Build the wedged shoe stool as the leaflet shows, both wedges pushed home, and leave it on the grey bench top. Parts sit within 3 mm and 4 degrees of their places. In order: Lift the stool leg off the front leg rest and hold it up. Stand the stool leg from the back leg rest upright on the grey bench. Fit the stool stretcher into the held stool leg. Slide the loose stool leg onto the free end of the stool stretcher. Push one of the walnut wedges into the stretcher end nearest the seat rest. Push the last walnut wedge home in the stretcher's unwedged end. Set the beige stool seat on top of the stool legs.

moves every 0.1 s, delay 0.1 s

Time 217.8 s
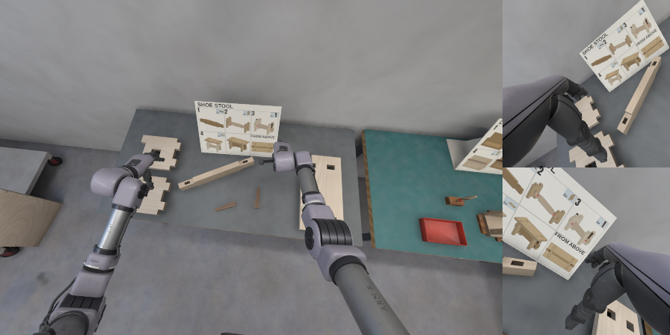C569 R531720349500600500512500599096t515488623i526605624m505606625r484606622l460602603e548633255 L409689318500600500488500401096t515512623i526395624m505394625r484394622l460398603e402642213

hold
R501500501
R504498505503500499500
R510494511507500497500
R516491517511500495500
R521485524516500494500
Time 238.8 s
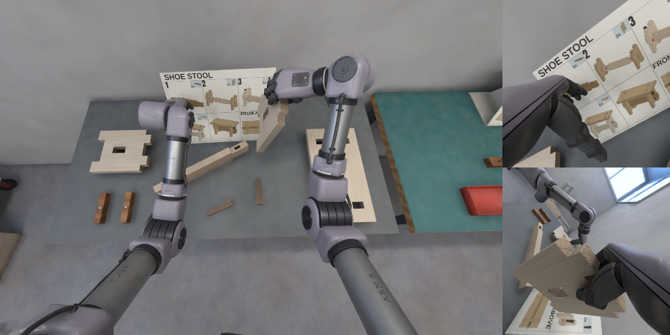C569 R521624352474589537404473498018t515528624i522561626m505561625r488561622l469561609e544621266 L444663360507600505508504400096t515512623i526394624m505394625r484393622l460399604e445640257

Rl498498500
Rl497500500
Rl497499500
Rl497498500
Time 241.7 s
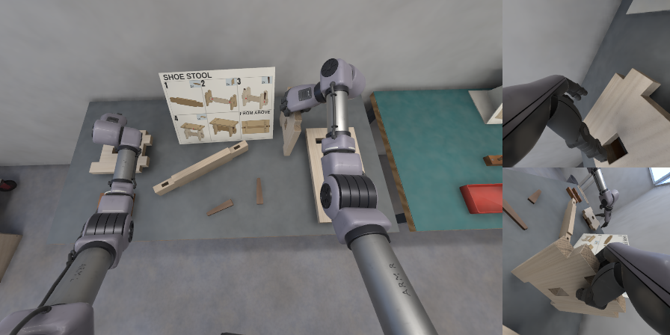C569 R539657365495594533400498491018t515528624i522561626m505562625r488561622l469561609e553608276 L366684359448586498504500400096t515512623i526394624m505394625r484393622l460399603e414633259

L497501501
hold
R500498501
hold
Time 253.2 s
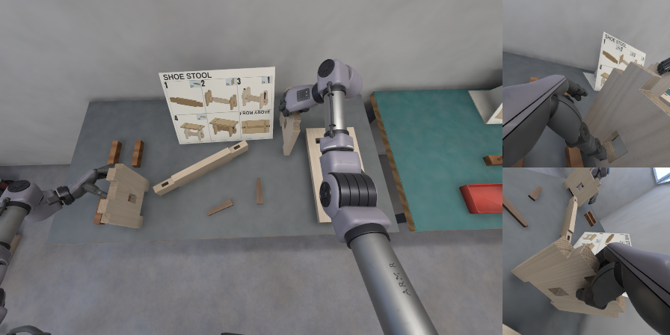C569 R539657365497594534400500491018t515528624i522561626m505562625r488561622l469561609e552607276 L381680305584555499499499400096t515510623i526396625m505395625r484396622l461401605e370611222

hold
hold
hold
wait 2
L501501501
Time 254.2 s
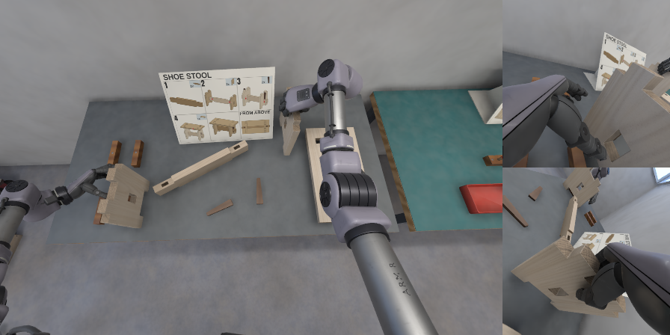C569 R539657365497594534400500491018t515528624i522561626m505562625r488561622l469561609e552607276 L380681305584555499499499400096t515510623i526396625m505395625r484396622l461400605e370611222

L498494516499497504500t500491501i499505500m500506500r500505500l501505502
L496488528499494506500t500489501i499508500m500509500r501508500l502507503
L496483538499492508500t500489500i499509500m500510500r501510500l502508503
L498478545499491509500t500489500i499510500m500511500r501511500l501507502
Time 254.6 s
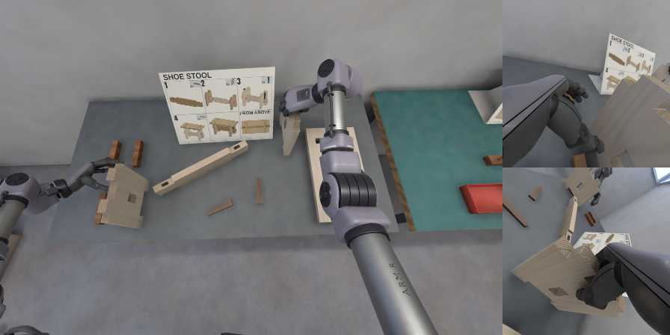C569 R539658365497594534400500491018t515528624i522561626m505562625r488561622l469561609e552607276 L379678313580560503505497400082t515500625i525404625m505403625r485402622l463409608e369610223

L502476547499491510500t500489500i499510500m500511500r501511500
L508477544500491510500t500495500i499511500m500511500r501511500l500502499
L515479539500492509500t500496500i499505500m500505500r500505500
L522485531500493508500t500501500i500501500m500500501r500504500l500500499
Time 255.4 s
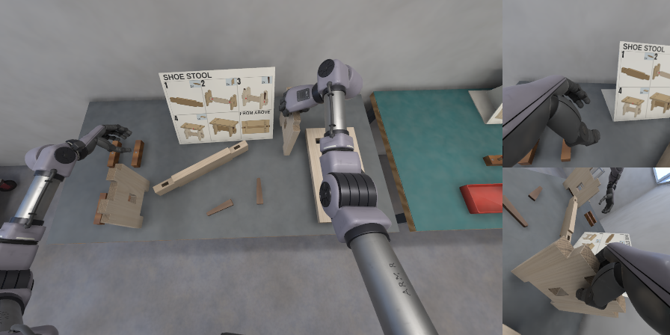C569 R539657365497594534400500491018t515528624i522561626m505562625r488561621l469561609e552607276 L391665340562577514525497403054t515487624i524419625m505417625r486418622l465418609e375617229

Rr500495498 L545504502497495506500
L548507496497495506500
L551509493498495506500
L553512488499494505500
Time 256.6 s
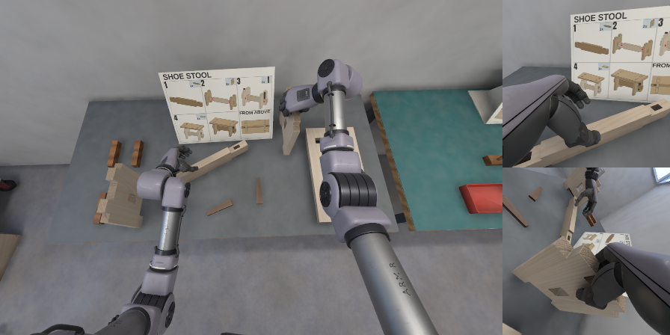C569 R539658365497594534400500491018t515529624i522562626m505562625r488561621l469561609e552607276 L446680326544586525549500413054t515488624i524419625m505419625r486419622l465418609e440653213

L503502499
hold
hold
L500504501t500498500i500502500m500502500r500502500l501504500
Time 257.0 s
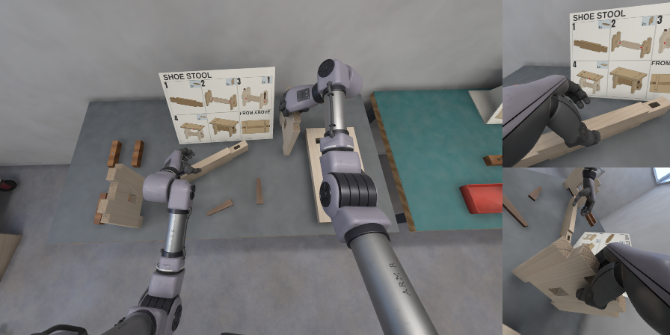C569 R539657365497594534400500491018t515529624i522562626m505562625r488561621l469561609e552607276 L448681326543587525550500413054t515488624i524419625m505419625r486419622l465418609e444653211

L500510500t500495500i500505500m500505500r500505500l501507500
L500517500m500505500l501507500
Rr500496498 L500522500t500495500i500505500m500505500r500505500l501506500
L500524501t500496500i500505500m500505500r500505500l501506500
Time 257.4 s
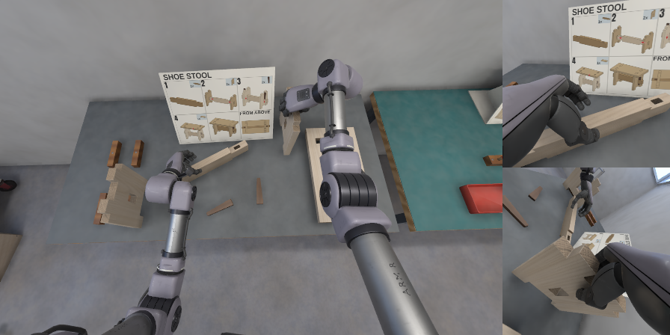C569 R539658365497594534400500491018t515529624i522562626m505562625r488561621l469561609e552607276 L448686326543587525550500413046t515484624i523423625m505423625r487423622l466425609e444653211

L500523500t500496500i500505500m500505500r500505500l501506500
L500519500t500496500i500505500m500505500r500505500l501505500
L500513500t500496500i500505500m500505500r500505500l501505500
Lt500495500i500505500m500505500r500505500l501504500
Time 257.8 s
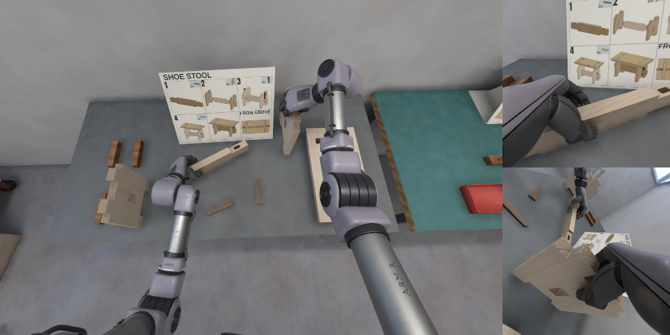C569 R539658365497594534400500491018t515529624i522562626m505562625r488561621l469561609e552607276 L448694326543587525550500413035t515479625i523429625m505430625r487429622l467432609e444653210

L500502501t500495500i500505500m500505500r500505500l501504500
Rr500497499 Lt500495500i500505500m500505500r500505500l501504500
Lt500500499i500505500m500505500r500505500l501504500
Li500505500m500501500r500505500l500499500
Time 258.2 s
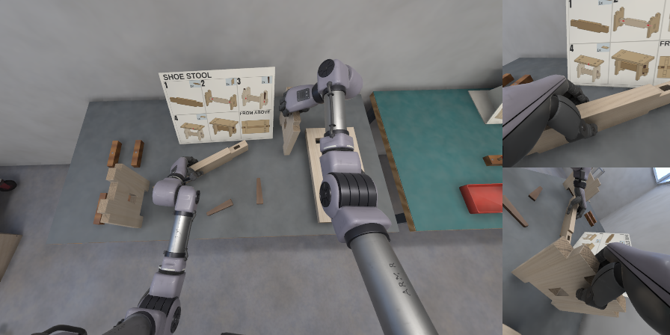C569 R539658365497594534400500491018t515529624i522562626m505562625r488562621l469561609e552607276 L448695326543587525550500413026t515476625i522435625m505435626r488435622l468436609e444653210

Lt500490498i500503499m500502499r500505500l500499500
Lt502476494i499508497m500504498r500502499l500501500
Lt503465488i499513494m500508496r500504498l500501500
Lt504464486i499516494m500509496r500506498l500501500
Lr500505498l500502500
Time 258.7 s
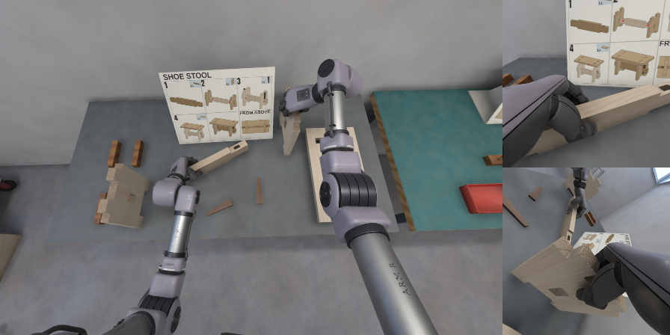C569 R539658365497594534400500491018t515529624i522562626m505562625r488562621l469561609e552607276 L448695326543587525550500413022t515474624i522437625m505436625r488436622l468436609e444653211

Lt504466487l500502500
hold
L499499501l500502500
hold
hold
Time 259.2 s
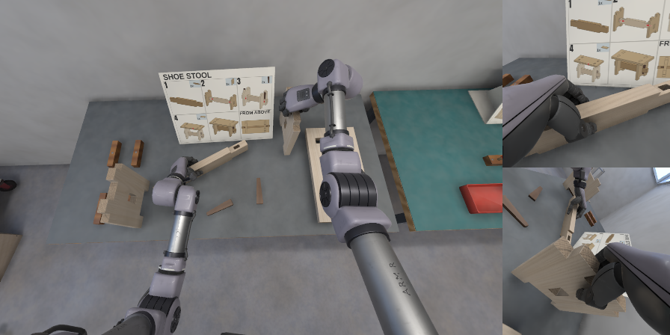C569 R539657365497594534400500491018t515529624i522562626m505562625r488562621l469561609e552607276 L448695326543587525550500413022t515473624i522436625m505436625r488436622l469437609e444653211

Ll500503499
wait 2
L500495501l500501500
L500490501
L500482501
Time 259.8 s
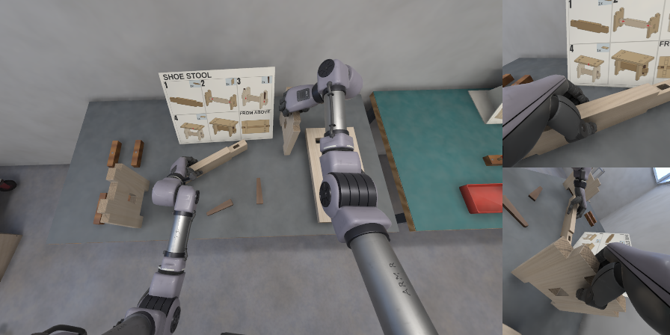C569 R539658365497594534400500491018t515529624i522562626m505562625r488562621l469561609e552607276 L448695325543587525550500413022t515473624i522436625m505436625r488437622l469437609e444653211

R500497500 L500477500
R500495496 L502475496500502500500
R500493490500499500500 L505478490500504500500
R501491482 L509485481499506499500
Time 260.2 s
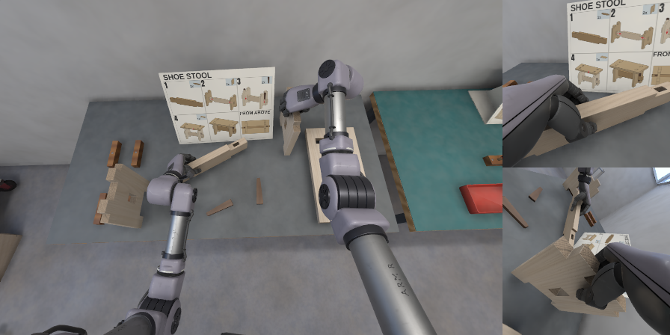C569 R539657364497594534400500491018t515529624i522562626m505562625r488562621l469561609e552609275 L448686324543587524549500413022t515473624i522436625m505436625r488437621l469437609e444653210

R501488475500499500500 L512490474499508499500
R500486471499498500500 L514494470499510499500
R498486471499498500500 L513495470500510500500
R498489478500498500500 L510496477500508500500i499518494r500504499l499502500
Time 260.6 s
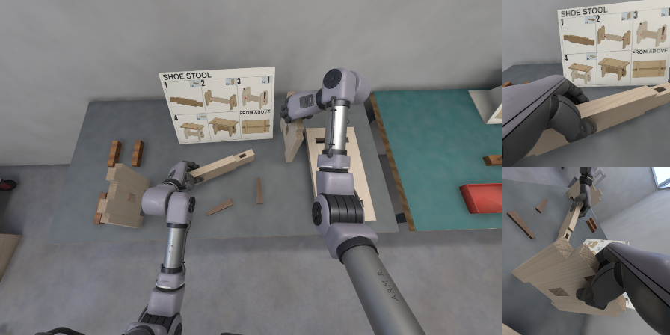C569 R539652354496594534401500489018t515529624i522562626m505562626r488562621l469561609e551619268 L453683313546587518538499408022t515473624i522436625m505436625r488437621l469437609e446652202

R498492484 L508497484499505499500
R498495492 L504498493499503499500
L501498499t504466487l499502500
Ll499502499
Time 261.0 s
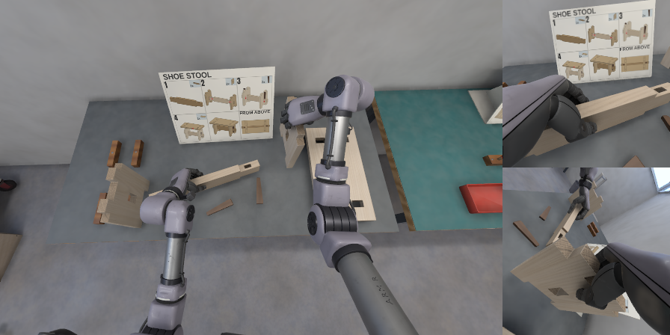C569 R538650348496594534401500487018t515529624i522562626m505562626r488562621l469561609e549625263 L456682307547587514532498405022t515473624i522436626m505436625r488437621l469438609e448651196

Ll499502499
Rt503531487m500491496r499497499l500499500 Ll499502500 B499500501
Ll499500500 B491500509
Lm500509497l499500500 B476499523
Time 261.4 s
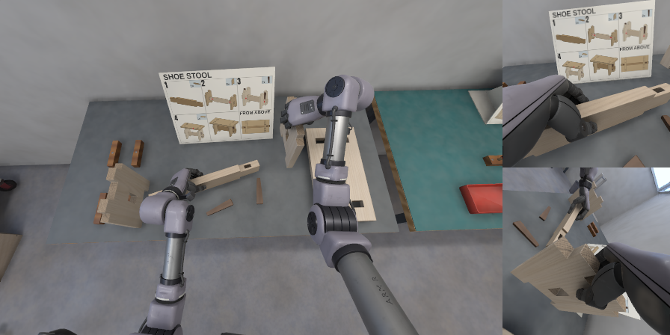C569 R538650348495594534401500487018t515529624i522562626m505562625r488562621l469561609e549625263 L456682307547587514532498405022t516473624i522436626m505436625r488437621l469438609e447651196

Ll499502500 B460497539
Lt503467487l499501500 B449496549
Li499518493l499501500 B445495553
Ll499502500 B448496551
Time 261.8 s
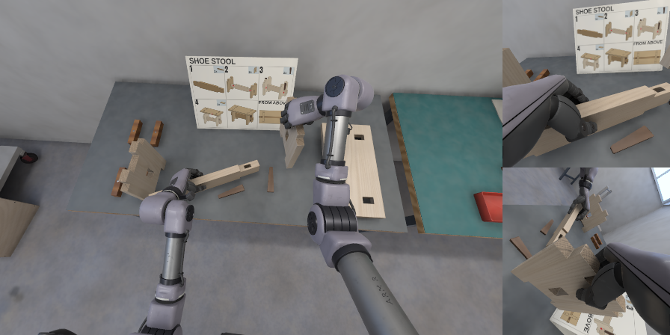C569 R538650348495594533401500487018t515529624i522562626m505562625r488562621l469561609e550625265 L456682307547587514532498405022t516473624i522436626m505436625r488437621l469438609e448651200

Ll499502500 B459497541
Ll499502500 B473498528
Ll499502499 B489499511
Ll499502499
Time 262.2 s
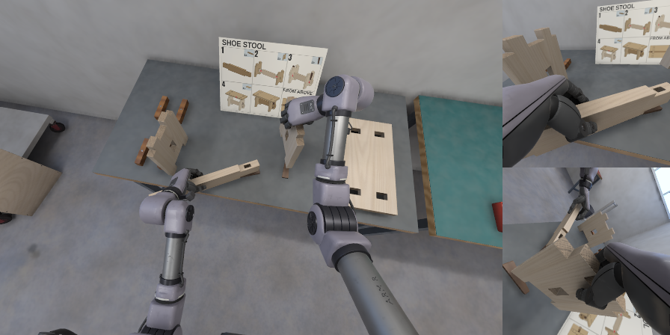C569 R538650347495594533401500487018t515529624i522562626m505562625r488562621l469561609e549625264 L456682306547587514532498405022t516473624i522436626m505436625r488437621l469438609e447651197

Ll499502500
Ll498500500
Ll498501500
Ll499502500
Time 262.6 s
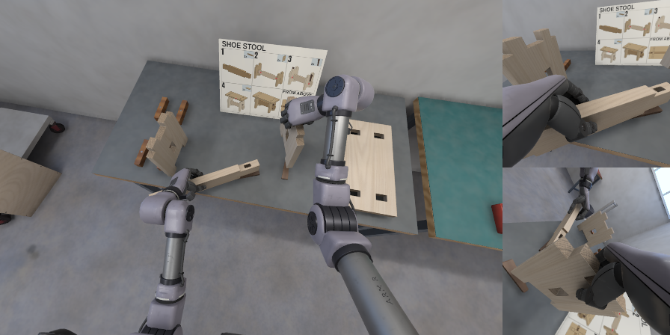C569 R538650348495594534401500487018t515529624i522562626m505562625r488562621l469561609e549625263 L456682307547587514532498405022t516473624i522436626m505436625r488437621l469438609e447651196

Ll499501500
Ll499501500
Rr499498500l500498500 Ll499502500
Ll499502500
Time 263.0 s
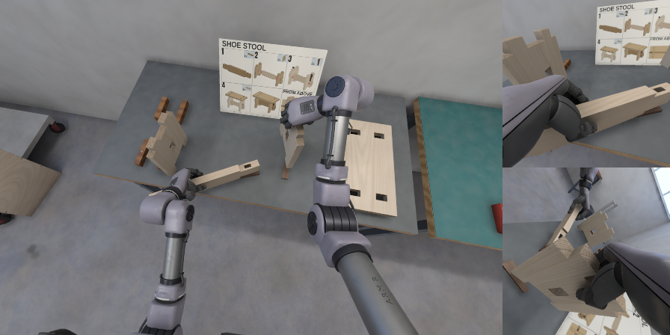C569 R538650348495594534401500487018t515529624i522562626m505562625r488562621l469561609e549625263 L456682307547587514532498405022t516473624i522436626m505436625r488437621l469438609e447651196

Lt502467487l499502500
R500499503r499497499l500498499 L503498505500501499500l499503499
R501500506 L507498511500502497500l499503499
R502502511 L514497522500503495500l498502499
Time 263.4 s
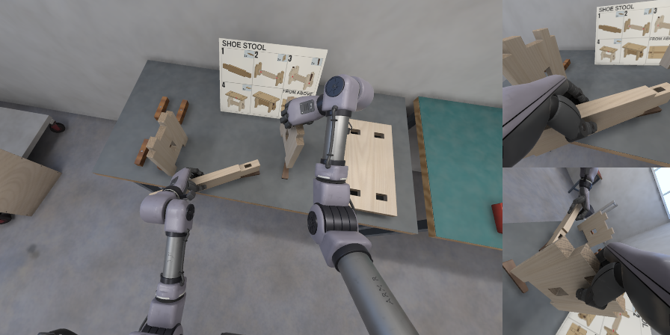C569 R538650348495594533401500487018t515529624i522562626m505562625r488562622l469561609e549625264 L457682308548587513531498405022t516473624i522436626m505436625r488437621l469438609e448651197

R503503516500500500500 L520496532500504493500l498501500
R503504519r499497499l499500500 L525494540500506492500l498500500
R503504520 L526493545500506492500l498500500
R502505519 L523492549500506494500l498501500
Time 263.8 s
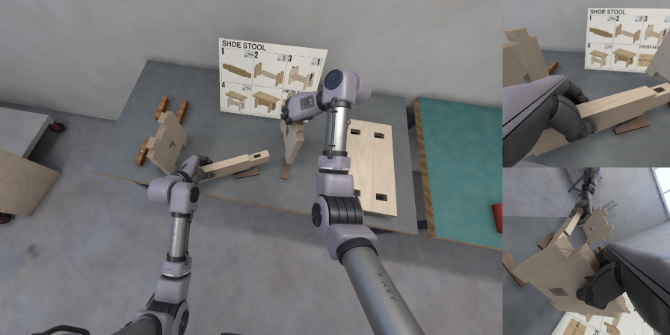C569 R539653354495594533401500487018t516529624i522562626m505562625r488562621l469561609e550620268 L466681321557582509524494403022t515473624i522436625m505436625r488437621l469437609e449652209

R502504517500500500500 L518491550501506498500l498502500
R503504516 L513489552502506502500l498502500
R503503515 L509488554502506505500l498502500
R502502513 L507487552502505507500l498502500
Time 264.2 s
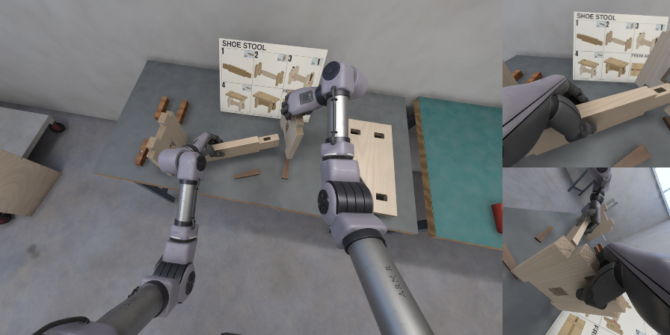C569 R540656361495594533401500487018t515529624i522562626m505562625r488562621l469561609e552612273 L473678341558581505515495401022t515473624i522436625m505436625r488437621l469437609e452650231

R501502510 L505486548503504507500l498502500
R501501507 L505488536503503506500t503467487l498502499
R502500505 L503491525502502504500l498502499
R501499503 L502494513501501502500l498502500
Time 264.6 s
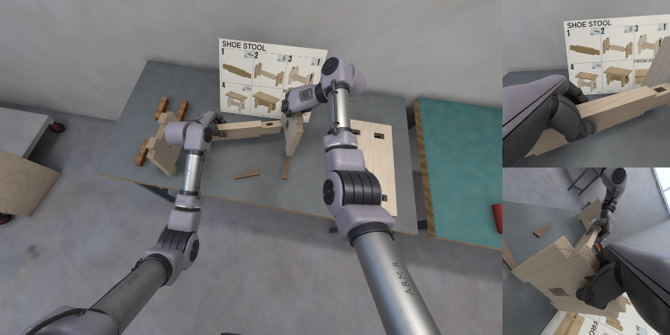C569 R540657365495594533401500487018t515529624i522562626m505562625r488562621l469561609e554606277 L475674358551586504509499400022t515473624i522436625m505436625r488437621l469438609e454643250

L500496506l498500500
Ll498501500
Ll498502500
Ll498501500
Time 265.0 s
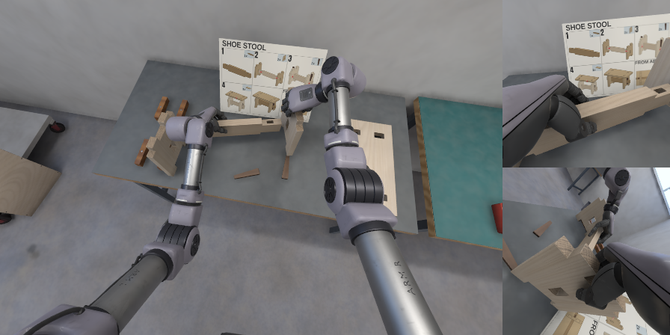C569 R541657365495594533401500487018t515529624i522562626m505562625r488562621l469561609e554604278 L476673360550587504509500400022t515473624i522436625m505436625r488437621l469437609e455642254

R501496501r499498499 L500500498l498501500
R503495500501500501500 L500503493500500498500l498502500
R504494499 L499505488499499497500l498502500
R505494498500500501500 L499505487499499496500l498502500
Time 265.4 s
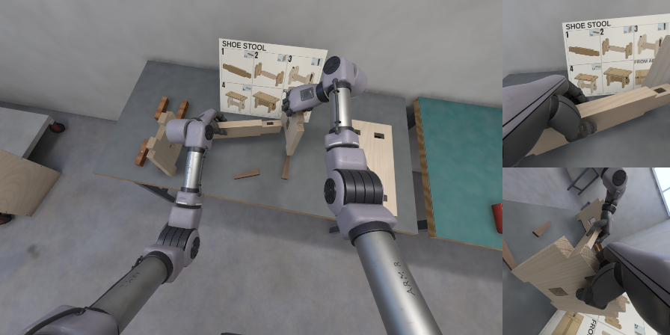C569 R541656365495594534401499487018t515529624i522562626m505562625r488562621l469561609e554605277 L476674358551586504509499400022t515473624i522436625m505436625r488437621l469437609e455642252

R502496500 L499501495501501496500l498502500
R499499502 L499496506503502496500l498502500
R496501504 L499492513503503497500l498502499
R496501504r499498500 L500491514502503498500l498502499
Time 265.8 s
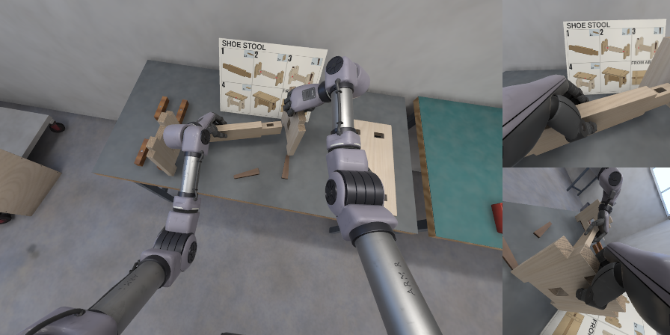C569 R542656365494594533401498487018t515529624i522562626m505562625r488562621l469561609e555606277 L475675357555583505508501400022t515473624i522436625m505436625r488437621l469437609e452644249

R498500503 L500493510l498502500
R499499501 L500496505501500500500l497500500
Li499518493l497501500
Rt503531488r499497499 Ll497502500
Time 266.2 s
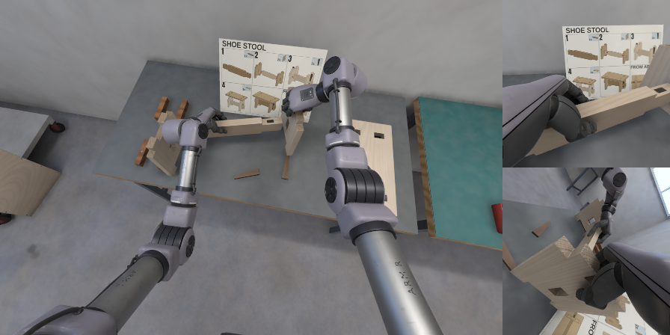C569 R541657365494594533401498487018t515529624i522562626m505562625r488562622l469561609e554604278 L476673360556583505506502400022t515473624i522436625m505436625r488437621l469437609e451642253

Lr500504499l497501500
R498497502 Ll497501500
R495497501500501500500 Ll497502500
R490498501 Ll497502500
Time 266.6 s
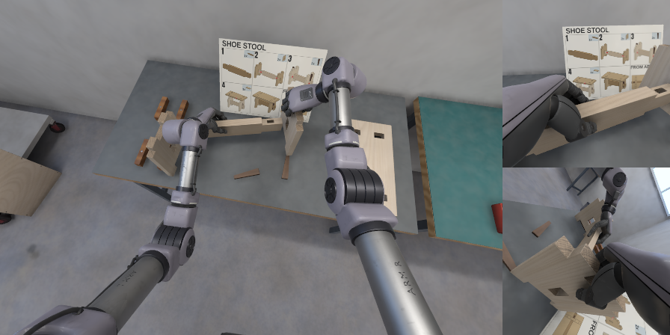C569 R540657365494594533401498487018t516529624i522562626m505562625r488562622l469561609e554604278 L476673360556583505506502400022t515473624i522436625m505436625r488437622l469437609e451643253

R487498500 Ll497502500
R487498500 Ll497502500
R487498500 Ll497502500
R490498500 Ll497502500
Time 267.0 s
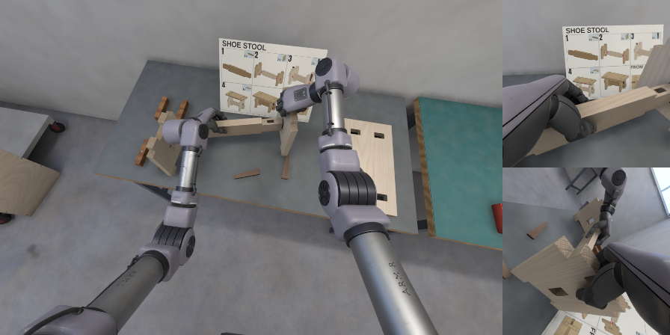C569 R535657365494594533401498488018t516529624i522562626m505562625r488562622l469561609e551606277 L476673360556583505506502400022t515473624i522436625m505436625r488437622l469437609e451643253

R493498500 Ll497502500
R497498501 Ll497502499
Ll497502499
Ll497502500
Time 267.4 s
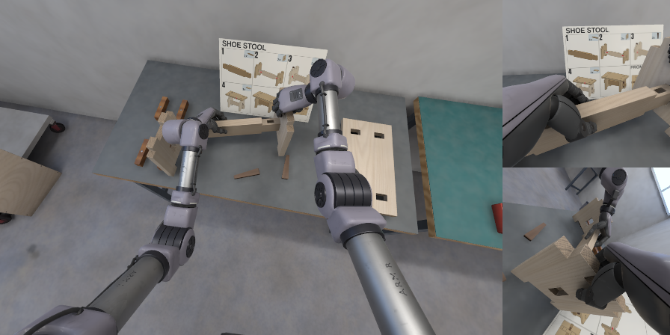C569 R533657365494594533401498488018t516529624i522562626m505562625r488562622l469561609e549607276 L476673360556583505506502400022t515473624i522436625m505436625r488437622l469437609e451643253

Ll497500500
Ll497500500
R496497500 Ll497501500
R491497500 Ll497501500
R482498499 Ll497501500
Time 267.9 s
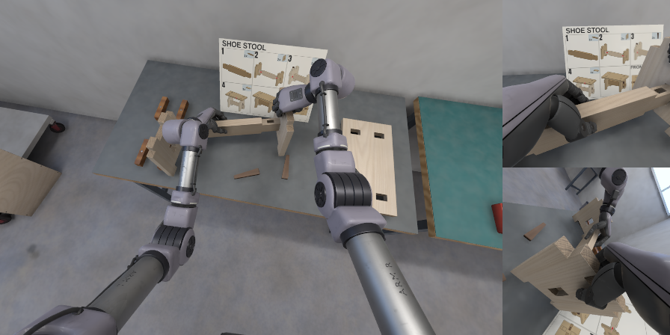C569 R532657365494594533401498488018t515529624i522562626m505562625r488562622l469561609e549607276 L476673360556583505506502400022t515473624i522436625m505436625r488437622l468436609e451643253

R475498499 Ll497501500
R472498498 Ll497501500
R472498498 Lt504468487l497501500
R477498499 Ll497501500
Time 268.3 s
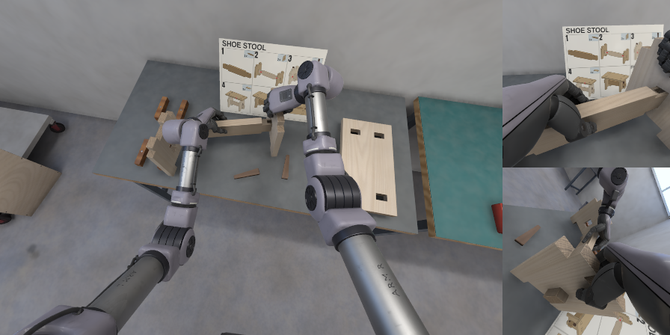C569 R523657364494594533401498488018t516529624i522562626m505562625r488562622l469561609e543608275 L476673360556583505506502400022t515473624i522436625m505436625r488436622l468436609e451643253

R483497500 Ll497501500
R489497500
R493498500501499499500
R496499500i499482493r499498500
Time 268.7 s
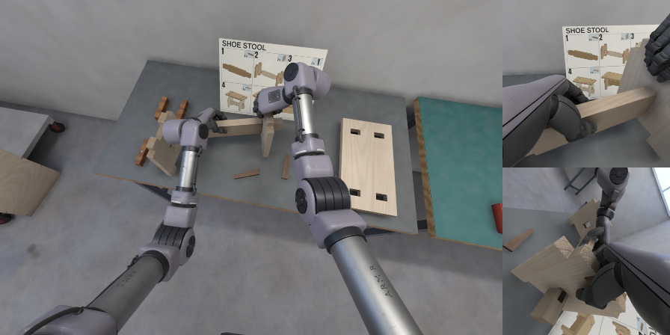C569 R515657363494594533401498488018t516529624i522562626m505562625r488562622l469561609e539608274 L476673360556583505506502400022t515473624i522436625m505436625r488437622l468436609e451642253

R498498501500500500500
hold
Rr499497499
hold
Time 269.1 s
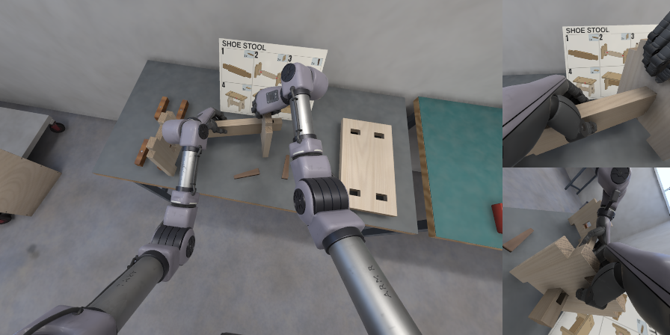C569 R514657363495594533401499488018t515528624i522561626m505562625r488562622l469561609e538608274 L476673360556583505506502400022t515473624i522436625m505436625r488437622l468436609e451643253

R500499500 L501499501
R502500501500500501500 L501500501
R504502501500500502500 L502501501500500500500
R506504501500500503500 L503501501500500501500
R507505501500500504500 L504501502500500502500
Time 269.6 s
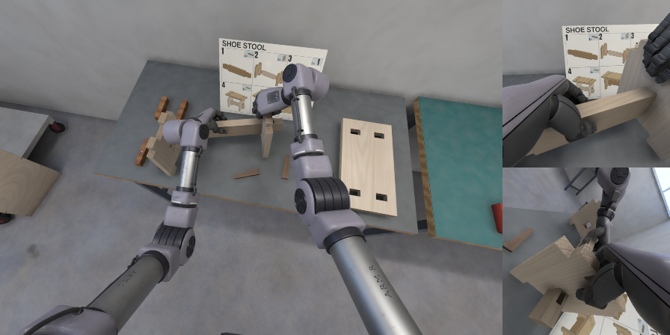C569 R515658363494594533401498488018t515529624i522562626m505562625r488562622l469561609e539608274 L476674360556583505506502400022t515473624i522436625m505436625r488437622l468436609e452643253

R507506502500500505500 L504502502
R507505502500500505500 L504502501500500501500
R507505502500501504500 L503502501500500501500
R507505501500500504500 L503502501500500501500
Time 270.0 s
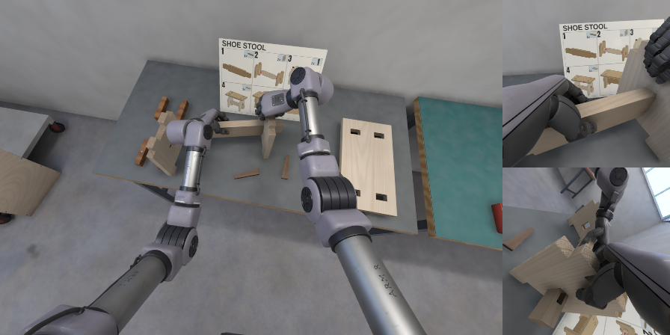C569 R518661363488594533401492488018t515529624i522562626m505562625r488562622l469562609e543608275 L477675360554584505506502400022t515473624i522436625m505436625r488437622l468436609e454642253

R507505501500500504500 L503502502500500501500
R506504502500500503500 L503501502500500501500
R505502502500500502500 L502501501500500501500
R503502501500500502500
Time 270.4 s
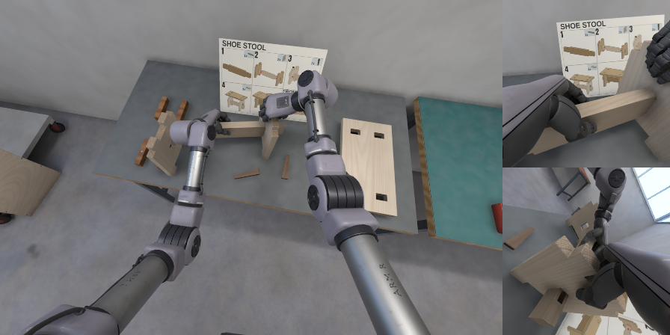C569 R520664364484593533402487488018t515529624i522562626m505562625r488562622l469562609e546608276 L479676361552585505506502400022t515473624i522436625m505436625r488437622l468436609e455642253

hold
hold
L500498501
hold
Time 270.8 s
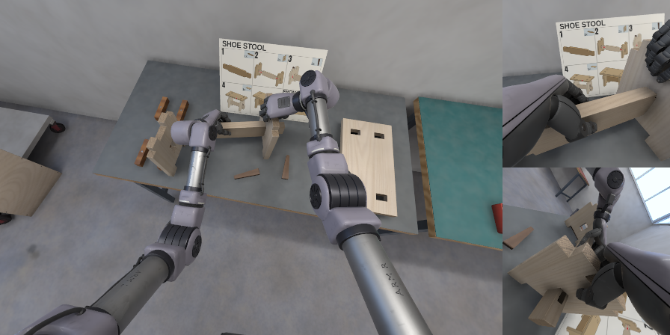C569 R520664364482593533402485488018t515529624i522562626m505562626r488562622l469562609e547607276 L479677361551586505506502400022t516473624i522436625m505436625r488437622l468436609e456642253

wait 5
Lt502468488
hold
Rt503530488m500490495r499496499 L500500500500500500500t501480494i499511496m500506498r500503499
L500501500t500497500i500502500m500501500r500501500
L499502500500500501500t501500500i500499500m500499500r500499500l500499500
L500501500499500500500t500500499
Lt500500499i500499500m500499500r500498500l500498500
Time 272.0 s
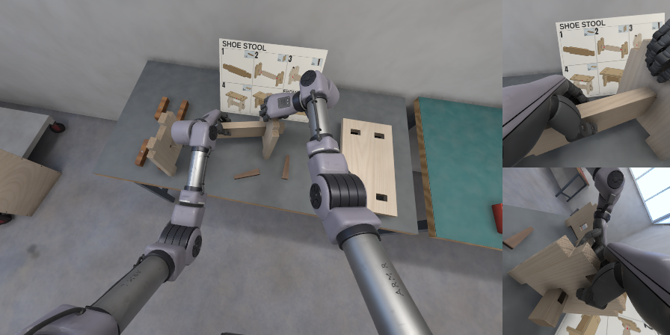C569 R520664364482593533402485488018t515529624i522562626m505562625r488563622l469563609e547607276 L479677361551586505506502400025t516475625i522435626m505435626r488436622l468436609e456642253

Li500499500m500499500l500498500
L499499500t500503500i500496500m500496500r500496500l499496500
L497495500t500506500i501492499m500492499r499493500l498492500
L494488500t500508500i501491499m500490499r499490500l498490500
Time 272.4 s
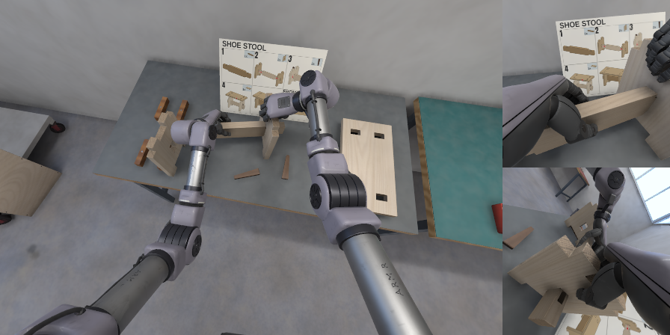C569 R520664364482593533402485488018t515529624i522562626m505562625r488563622l469563609e547607276 L479677361551586504506501400030t516477624i522432626m505432626r487433622l468433609e456642253

L491480499t499508500i501490500m500490500r499489500l498490500
L488474499501502501500
L485472499502504502500l499496500
L483473499502507503500t500501500
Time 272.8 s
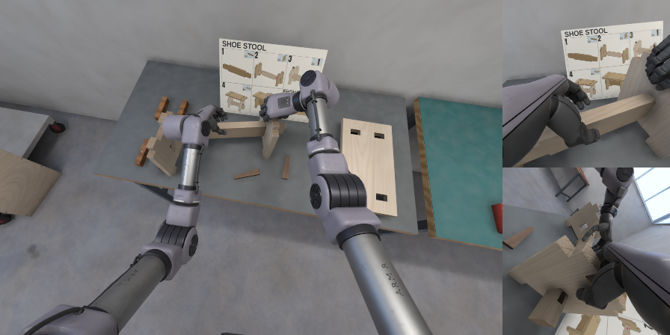C569 R520664364482593533402485488018t515529624i522562626m505562625r488563622l469563609e547607276 L474668360550586504504503400049t515485624i523421625m505421625r486421622l465422609e453642253

L483478498503511504500
L482482498505515506500
L483484497506516507500
L484486496506516507500
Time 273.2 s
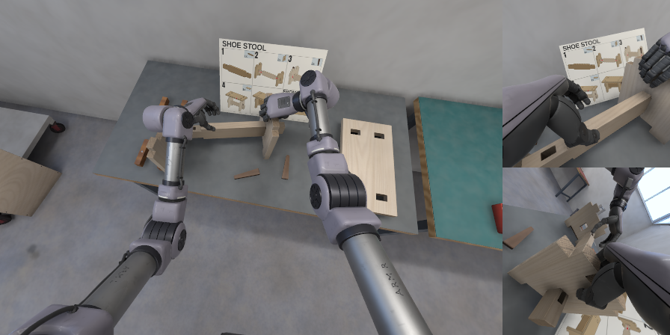C569 R520664364482593533402485488018t515529624i522562626m505562625r488563622l469563609e547607276 L467660359544590501487508401050t515486624i523420625m505421625r486421622l465420609e446641256

L485487495506517507500
L485489494506517507500
L485490493506516506500
L485492493506516506500
